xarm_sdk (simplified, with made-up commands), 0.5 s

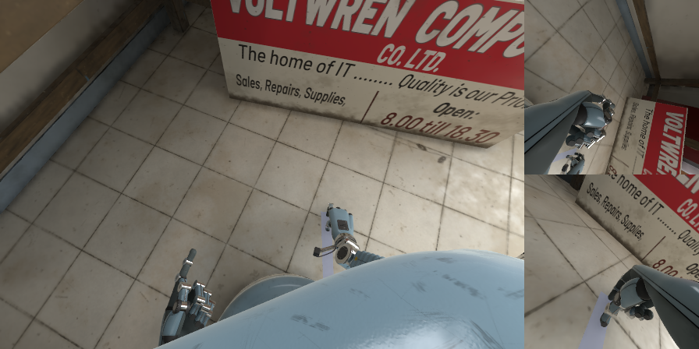R 337 -315 32, -8 4 -100, 88 -46 -9, 16, tips 17 59 128, 16 114 127, 7 70 82, -9 63 71, -21 61 63. L 294 99 445, 54 -80 27, -61 -16 77, 0, tips 34 -119 86, 32 -167 127, 6 -63 69, -9 -58 63, -21 -58 57. Head -20 69. Camera 282 -19 925, 34 -13 -93, -34 -94 0
right.set_servo_cartesian([337.4, -315.0, 32.0, -174.8, 0.0, 62.3])
right.set_gripper_position(127)
right.move_thumb(16.6, 59.3, 127.6)
right.move_index(16.1, 114.1, 127.3)
right.move_middle(6.5, 69.8, 81.7)
right.move_ring(-9.5, 62.9, 71.1)
right.move_little(-20.7, 60.9, 62.7)
left.set_servo_cartesian([294.0, 99.4, 445.2, 70.9, -35.2, 45.5])
left.set_gripper_position(0)
left.move_thumb(34.2, -118.6, 85.8)
left.move_index(31.9, -167.0, 126.8)
left.move_middle(5.9, -62.7, 68.9)
left.move_ring(-9.1, -57.8, 62.8)
left.move_little(-21.2, -57.8, 56.9)
head.move(-20.2, 68.7)

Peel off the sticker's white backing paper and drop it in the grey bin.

right.set_servo_cartesian([340.3, -316.5, 21.3, -178.0, 0.2, 62.1])
right.set_gripper_position(115)
right.move_thumb(16.5, 60.6, 127.7)
right.move_index(16.1, 113.4, 127.3)
right.move_middle(6.9, 68.9, 81.4)
right.move_ring(-9.2, 62.6, 71.5)
right.move_little(-19.5, 61.1, 62.6)
left.move_thumb(34.2, -118.5, 85.8)
left.move_index(32.0, -167.2, 127.6)
left.move_middle(5.9, -62.4, 69.3)
left.move_ring(-9.4, -58.0, 62.8)
left.move_little(-20.8, -57.8, 57.4)
